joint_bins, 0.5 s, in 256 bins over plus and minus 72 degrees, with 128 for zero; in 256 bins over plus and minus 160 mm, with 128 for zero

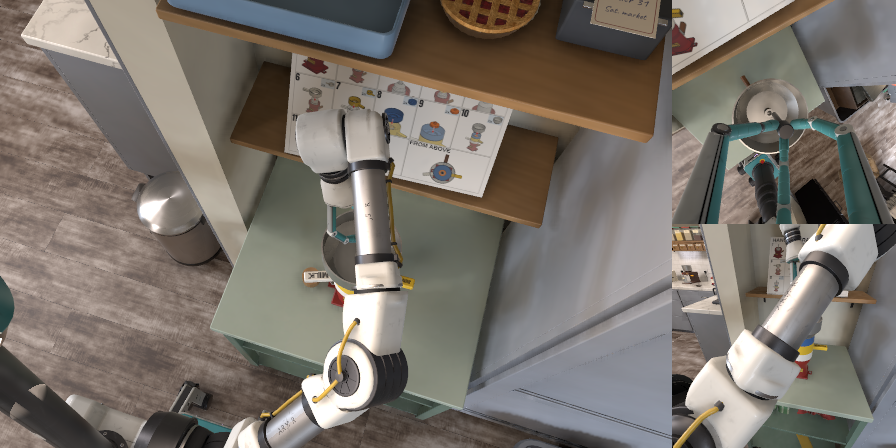R joints 158 33 -133 67 -63 114 -13, 575 -320 433, -8 -29 -95, -87 -45 21, 19, tips 0 -15 199, 14 9 199, -13 8 199. Torso joints 194. Base. Camera 171 -391 1474, 36 11 -93, 30 -96 0

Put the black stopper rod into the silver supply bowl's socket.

128 128 128 129 128 127 129 6 128 128 128 128 128 128 128 128 128 128 128 128 128
